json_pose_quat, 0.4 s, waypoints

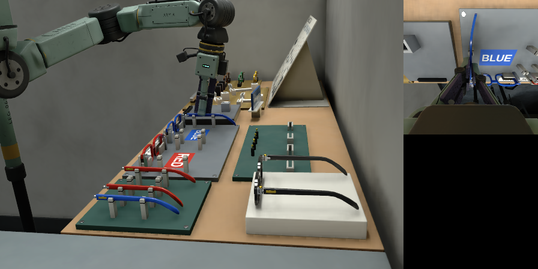R 667 195 860, -21 0 -98, 1 -100 0, 3. Camera 903 -825 1119, -22 93 -30, 98 21 -7
{"arm": {"position": [0.667, 0.195, 0.860], "rotation": [0.000, -0.994, -0.004, 0.105], "gripper": 0.003}}

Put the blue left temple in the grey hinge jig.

{"arm": {"position": [0.660, 0.195, 0.858], "gripper": 0.000}}
